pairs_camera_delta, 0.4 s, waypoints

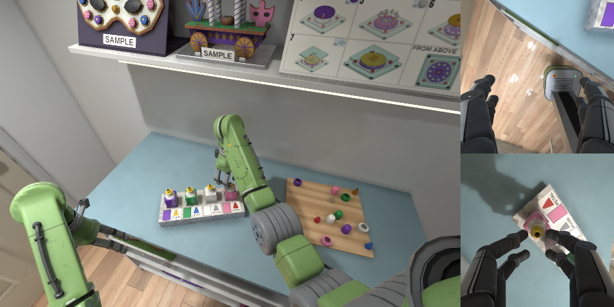R -11 102 783, -3 71 70, -50 60 -63, 26, tips 19 -21 146, 18 21 147, -18 21 147, -18 -20 146. L -391 279 588, 0 71 71, 99 -12 12, 126, tips 18 74 147, 18 -74 147, -18 -74 147, -18 74 147. Base. Head -10 45. Camera 780, 0 -71 -71

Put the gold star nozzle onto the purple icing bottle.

R: position x=+74 y=-5 z=-19 rotation rx=+0.5 ry=+1.9 rz=-0.1 grip=+1 thumb thumb_x=+0 thumb_y=-1 thumb_z=+0 index index_x=+0 index_y=+0 index_z=+0 middle middle_x=+0 middle_y=+0 middle_z=+0 ring ring_x=+0 ring_y=+0 ring_z=+0 | L: position x=+0 y=+0 z=+0 rotation rx=+0.1 ry=+0.0 rz=+0.0 | base forward=+0 left=+0 turn_left=+0.0
